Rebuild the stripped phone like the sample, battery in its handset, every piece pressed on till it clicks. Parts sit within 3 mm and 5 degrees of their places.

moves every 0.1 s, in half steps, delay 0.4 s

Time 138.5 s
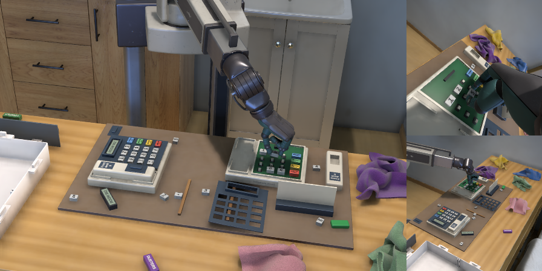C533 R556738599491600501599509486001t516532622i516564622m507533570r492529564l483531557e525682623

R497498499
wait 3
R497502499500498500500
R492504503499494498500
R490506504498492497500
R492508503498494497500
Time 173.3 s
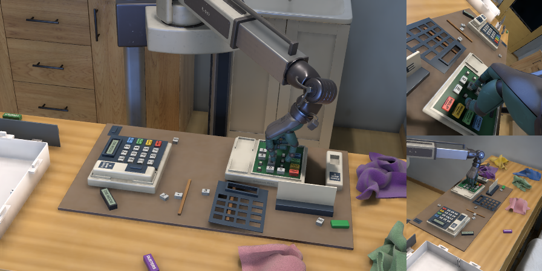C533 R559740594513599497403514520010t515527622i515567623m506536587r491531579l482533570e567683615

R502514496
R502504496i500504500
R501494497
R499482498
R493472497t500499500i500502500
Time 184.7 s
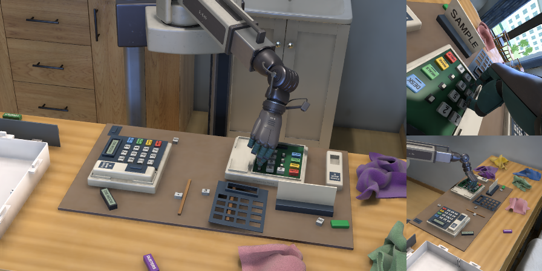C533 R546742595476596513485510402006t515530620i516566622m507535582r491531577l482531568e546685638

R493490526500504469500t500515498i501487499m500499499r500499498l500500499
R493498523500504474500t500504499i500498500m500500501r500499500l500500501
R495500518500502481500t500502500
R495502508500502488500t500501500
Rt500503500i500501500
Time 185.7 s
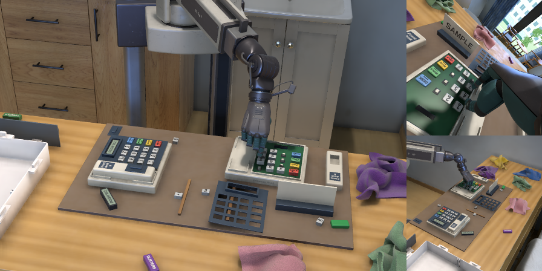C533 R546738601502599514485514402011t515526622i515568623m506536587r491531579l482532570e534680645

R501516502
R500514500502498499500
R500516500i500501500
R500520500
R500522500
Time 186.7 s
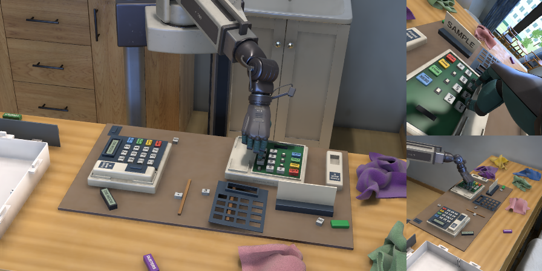C533 R546740601502599512485512402009t515527622i515566622m506536587r492531578l482532570e534683645

R501498502i500505500
R500486500
R495476496503500501500t500499500i500504500
R478472483502500506500i499500500
R458474467499500513500i500499500
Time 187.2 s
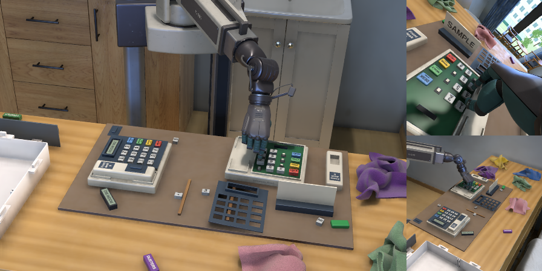C533 R546740602502599513485513402009t515527622i515567623m506536587r491531578l482532570e534682645

R434482447498500520500i500498500
R415490433497500525500
R404494426498500530500
R400498428498500530500
R396502429496498531500
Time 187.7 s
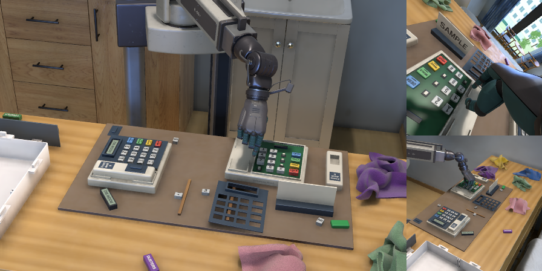C533 R540734597496599513485512402012t515526622i515570623m506536587r492531578l482532570e533678642

R394506430496498531500
R397512435497500528500
R404516442495500527500
R418522453496498524500
R437526464497498518500
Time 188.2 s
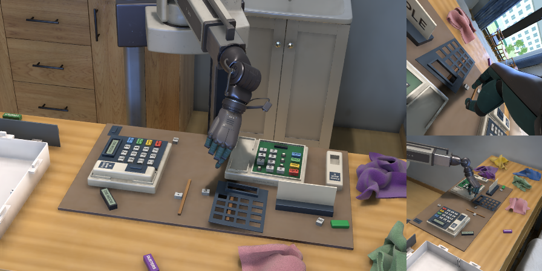C533 R513733578470595511483506402011t515526622i515569623m506536587r492531578l482532570e523679626

R462530477498500511500
R481528488499500506500
R493518497
hold
hold
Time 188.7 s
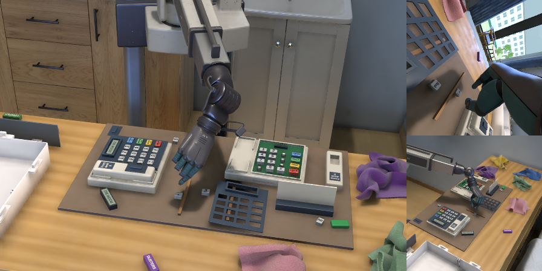C533 R491738566452587509483501401011t515526622i515569623m506536587r492531578l482532570e513686614

R499500498
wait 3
R497512499500502500500
R496522500500504500500
R496530500
R496534500
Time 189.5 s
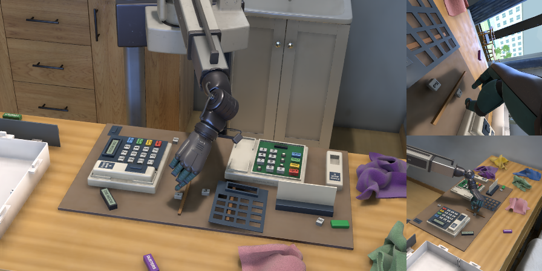C533 R490741565451587509483500402011t515526622i515569623m506536587r492531578l482532570e512690613

R497530499
R497526499t500501500i500497500
R500518500t500505500i501493499
R499510498
R499504498t500504500
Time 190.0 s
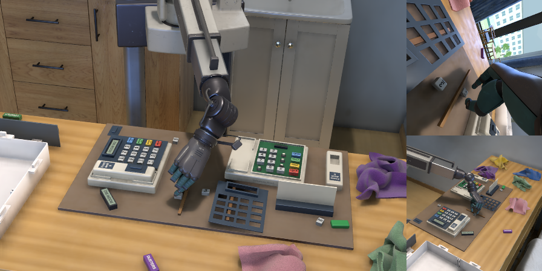C533 R489747565451587510481500402011t515526622i515569623m506536587r492531578l482532570e512695612

Rt500504500i500501500
Rt500504500
Rt500504500
Rt500504500i500501500
Rt500504500
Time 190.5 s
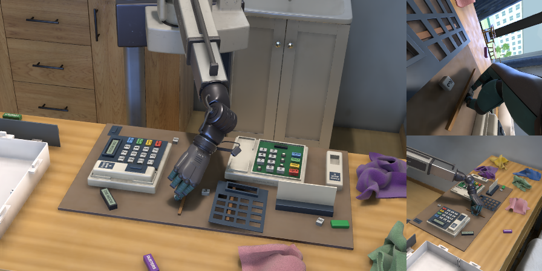C533 R489751565451587510481500402003t515530622i516562622m506536587r492531578l482532570e512699612

Rt500505500i499506501
Rt500502499i499503500
Rt501505498i500497500m500499497r500500497l501500499
Rt501506497i501493499m501498496r500499496l501499496
Rm501498496r500499496l502499496
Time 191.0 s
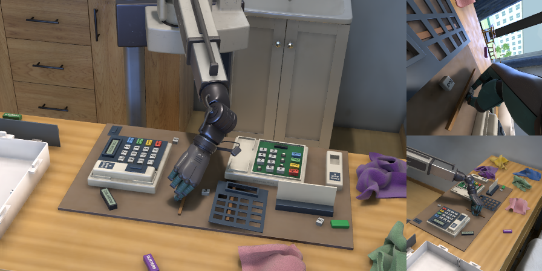C533 R489751565451587510481500402000t515535622i516565622m506536587r492531578l482532570e512699612

Rm500498496r500499496l502499496
Rt500506498m500498496r500499496l501500496
Ri500494499m500498496r500499496l501499496
Rm500499496r500499496l501500497
Ri501494499m500499496r500499496l501500497
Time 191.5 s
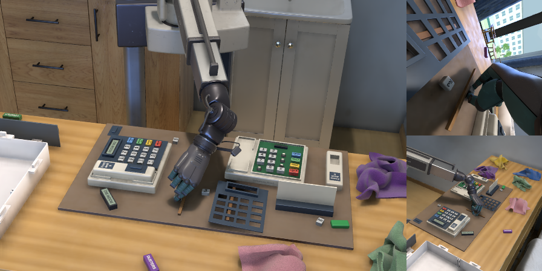C533 R489751565451587510481500402000t515539621i516566623m507535584r492530575l482531567e512699612

Rt501507498m500499496r500499496
Rm500499496r500499496l500500498
Ri501494499m500499496r500500496l500500498
R499498498i501493499m500499496r500500496
R499482498m500500496l500501498
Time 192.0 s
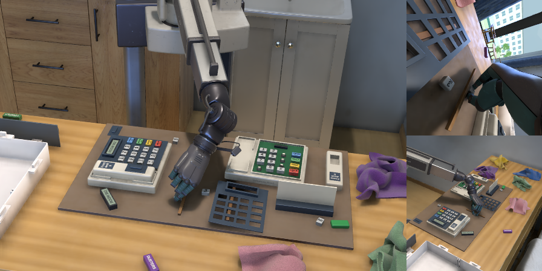C533 R489751565451587510481500402000t515538621i516565623m507533578r492529569l484530560e512699612

R502462496500496500500t501507497i501492498r500500497
R511438484500486500500t501509497i501491498m500500497
R523420469498474501500l501500500
R544422451498454501500t501510497i501491498m500500498
R565436438498434501500t501511496i501489498
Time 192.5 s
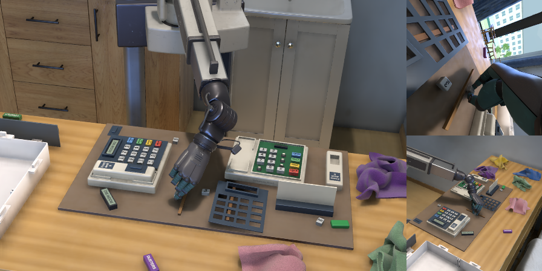C533 R489748565451587509481500402000t515539621i516566623m507532573r492528565l483531557e512697612

R578456436497426499500
R585472447496424498500
R590484459496422498500
R592490473498422497500
R590496486498422497500
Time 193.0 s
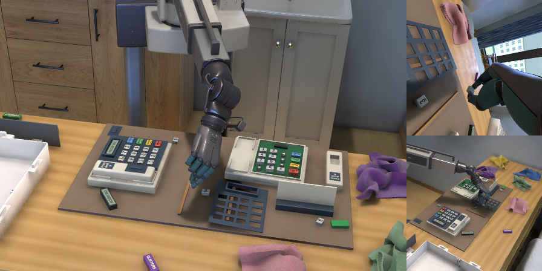C533 R501730553451586489521500402000t515540621i516566623m507532570r492528564l483531556e512682610

R591498497498422497500
R586500512498422494500
R580502525501422494500
R571502538501422494500
R566502548501420494500
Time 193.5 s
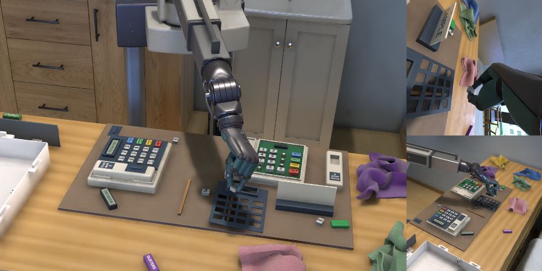C533 R526726544471586458580498440000t515540621i515566623m507532570r492528564l483531556e512679604

R551504558501422494500
R539504565502422496500
R526504571505422497500
R514506574505420497500
R496510576505420497500
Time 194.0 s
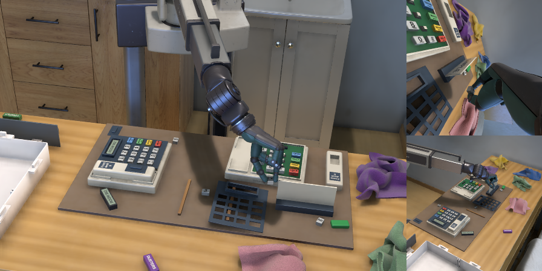C533 R547726553508586450600495507000t515540621i515566623m507532570r492528564l483531556e512679599

R482514573506424498500
R470520569506426498500
R461526562504430500500
R458536550506440501500
R461542536506452501500
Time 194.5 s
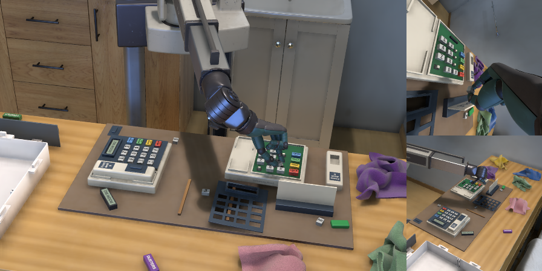C533 R552727573540586468571493570000t515540621i515566623m507532570r492528564l483531556e512681592

R475540520506472501500
R486536509504486502500
R495522503
hold
hold
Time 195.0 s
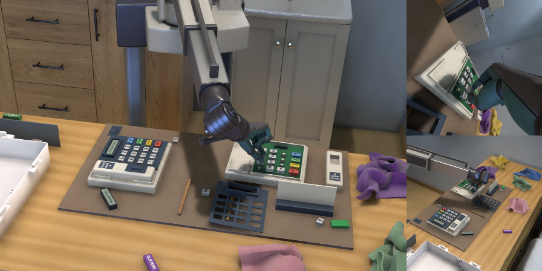C533 R544735588551586495525491596000t515540621i515566623m507532570r492528564l483531556e511688587

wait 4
R499502498500498500500
R501506494500496500500
R501508494500496500500
R501506497
R499506498
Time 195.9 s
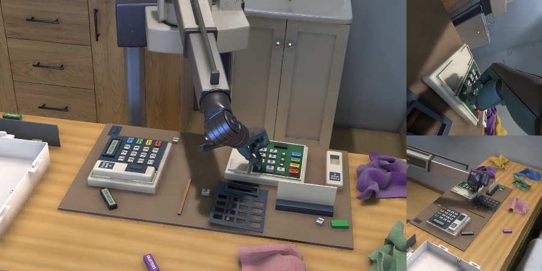C533 R543739589550586498522490597000t515540621i515566623m507532570r492528564l483531556e512692586

R499508498t502510496
R499508498
R497506499
R497504499
R499504498
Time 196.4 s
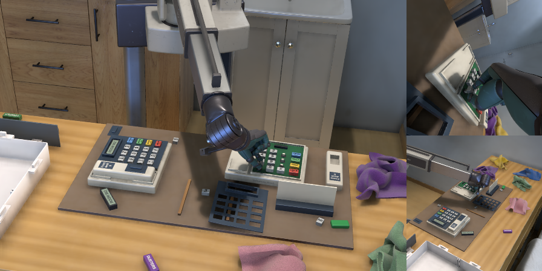C533 R544741588550586499520490598000t515540621i515566623m507532570r492528564l483531556e513693585

hold
R499500498
hold
hold
hold
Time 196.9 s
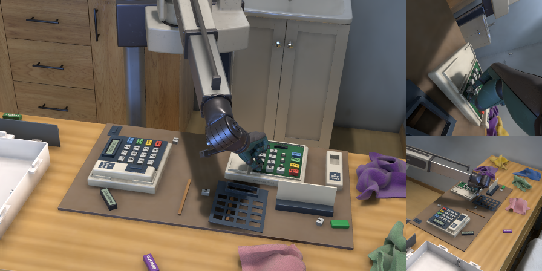C533 R544742588550586499520490598000t516540621i515566623m507532570r492528564l483531556e513695585

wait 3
R498500501500508500500
R498500501500516500500t501507497i501491498
R498500501499512498500t500502499i500497499
Rt500499500i500501500r500501500
Rr500500501
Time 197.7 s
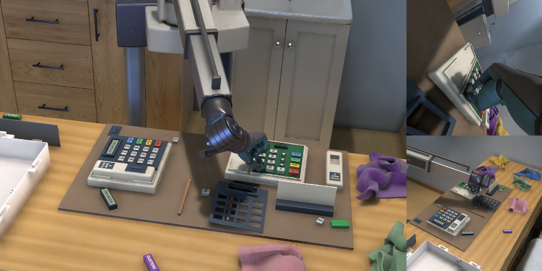C533 R544742588550586499520490598000t516540621i515566623m507532570r492528564l483531556e513695585

Ri500501500r500499500
Rt500499500i500501500r500500499
Rt500497500i500503500r500500499
Rt500496500i500504500
Ri500505500
